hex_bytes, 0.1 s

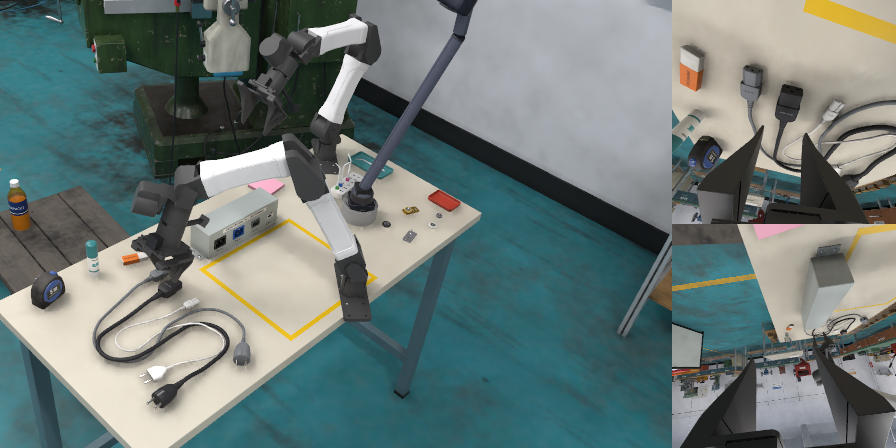R -86 978 1647, -46 65 -60, 81 2 -59, 75. L -236 1122 1201, -26 93 -24, 79 6 -61, 50. Camera 2039, 8 61 79, 99 -13 0

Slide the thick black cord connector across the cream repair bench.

8008008008008008000007FF7EE84D7FF7F97F653A
